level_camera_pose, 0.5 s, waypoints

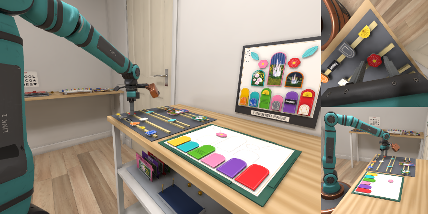R -163 225 842, 0 100 0, -15 0 99, 51. Base. Camera 249, 0 23 97, 100 -1 0
R459556460500600500485500599051 B500500500

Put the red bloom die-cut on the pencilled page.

R459557460500600500485500599034
